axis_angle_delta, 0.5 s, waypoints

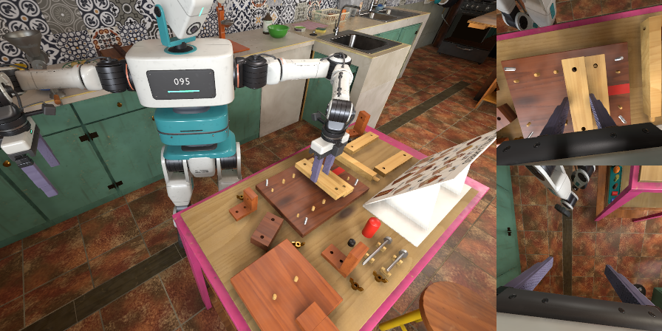R 340 -390 175, 0 0 -100, 92 40 0, 128. L 311 455 82, 0 0 -100, -49 87 0, 49. Base. Camera 882 137 678, -73 8 -68, 9 100 1

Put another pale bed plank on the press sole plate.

right position: 0.0 0.0 0.0
left position: -0.1 0.0 -1.2; rotation: -0.67 0.37 0.65 0.3; gripper: 3.9
base: 0.0 0.0 0.0
